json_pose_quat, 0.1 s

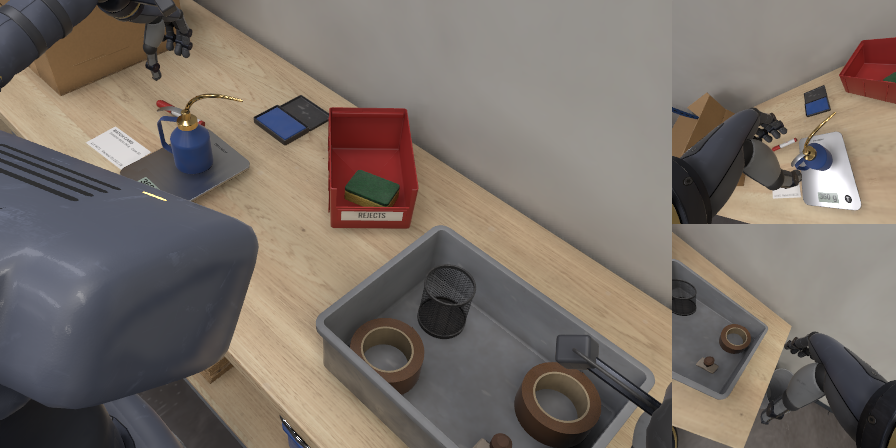R 461 -233 320, 0 0 -100, 100 0 0, 96, tips 15 -12 123, 21 106 124, 4 106 125, -13 107 122, -28 104 102. L 518 670 283, 0 1 -100, -93 -36 0, 63, tips 15 -8 124, 21 -85 126, 4 -85 126, -13 -86 122, -27 -88 109. Camera 59 -197 903, 48 48 -74, 72 -69 3
{"right": {"position": [0.461, -0.233, 0.320], "rotation": [0.000, -0.707, -0.707, 0.000], "gripper": 0.096, "thumb": [0.015, -0.012, 0.123], "index": [0.021, 0.106, 0.124], "middle": [0.004, 0.106, 0.125], "ring": [-0.013, 0.107, 0.122], "little": [-0.028, 0.104, 0.102]}, "left": {"position": [0.518, 0.670, 0.283], "rotation": [0.003, -0.824, 0.567, 0.002], "gripper": 0.063, "thumb": [0.015, -0.008, 0.124], "index": [0.021, -0.085, 0.126], "middle": [0.004, -0.085, 0.126], "ring": [-0.013, -0.086, 0.122], "little": [-0.027, -0.088, 0.109]}}

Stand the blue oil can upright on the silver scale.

{"left": {"position": [0.498, 0.650, 0.297], "rotation": [0.000, -0.824, 0.567, 0.001], "thumb": [0.015, -0.007, 0.124], "index": [0.021, -0.086, 0.126]}}
